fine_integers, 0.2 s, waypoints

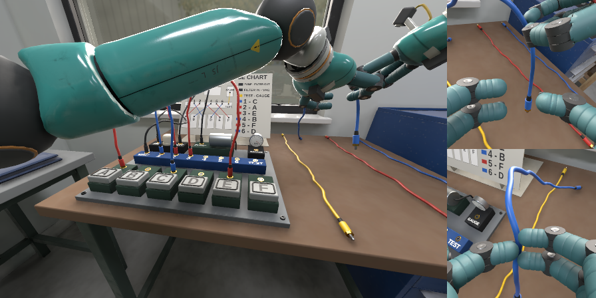R 593 -317 242, 67 34 -66, 38 -92 -8, 0, tips 0 -11 130, 12 6 131, -12 3 131. L 539 -255 220, 47 -78 -41, -76 -60 26, 25, tips 0 21 130, 12 -21 131, -12 -20 130. Base. Head 0 23. Camera 201 0 251, 92 0 -39, 0 -100 0
59301,-31748,24222,-26271,-4735,-11517,0,0,-1113,12958,1151,553,13128,-1152,341,13096,53943,-25452,22020,20491,-7853,11201,2456,0,2129,12952,1152,-2061,13082,-1151,-2013,13046,0,0,0,1,4025

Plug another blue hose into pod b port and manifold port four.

60275,-30859,28000,-25860,-5072,-13076,0,0,-502,12602,1152,-55,12818,-1152,-233,12762,53924,-25467,21703,20482,-7847,11209,2448,0,2135,12947,1152,-2071,13075,-1151,-1976,13033,0,-2,0,3,4024
